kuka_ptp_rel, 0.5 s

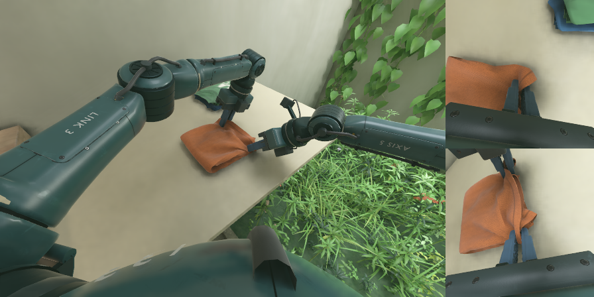R joints 85 38 -94 105 -94 40 28, 487 2 20, 24 66 -71, 68 -64 -36, 8. L joints 94 -1 -105 36 92 -101 -100, 590 113 20, -11 34 -93, 68 -66 -32, 7. Torso joints 271. Base. Head 12 45. Camera 109 16 381, 69 15 -71, 21 -98 0

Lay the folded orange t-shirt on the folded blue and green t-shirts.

R: PTP_REL {A1 4.32, A2 -0.79, A3 -1.19, A4 3.00, A5 -4.36, A6 1.89, A7 5.75}
L: PTP_REL {A1 4.02, A2 6.67, A3 0.57, A4 12.52, A5 1.66, A6 2.57, A7 5.60}
L: GRIP(4.1)
